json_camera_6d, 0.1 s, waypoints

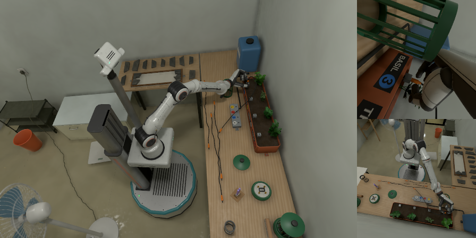R 552 -296 1665, 98 12 15, 2 -83 55, 10, tips 24 44 155, 25 89 157, 9 63 96, -13 59 84, -31 56 77. Base. Camera 1402, -14 -56 -81
{"arm": {"position": [0.552, -0.296, 1.665], "rotation": [-0.191, 0.538, 0.821, 0.018, -0.834, 0.551], "gripper": 0.010, "thumb": [0.024, 0.044, 0.155], "index": [0.025, 0.089, 0.157], "middle": [0.009, 0.063, 0.096], "ring": [-0.013, 0.059, 0.084], "little": [-0.031, 0.056, 0.077]}, "base": [0.000, 0.000, 0.000]}

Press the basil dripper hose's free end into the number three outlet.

{"arm": {"position": [0.551, -0.296, 1.665], "rotation": [-0.189, 0.538, 0.822, 0.018, -0.835, 0.551], "gripper": 0.009, "thumb": [0.024, 0.044, 0.155], "index": [0.025, 0.088, 0.157], "middle": [0.009, 0.063, 0.102], "ring": [-0.014, 0.057, 0.091], "little": [-0.030, 0.057, 0.079]}, "base": [0.000, 0.000, 0.000]}
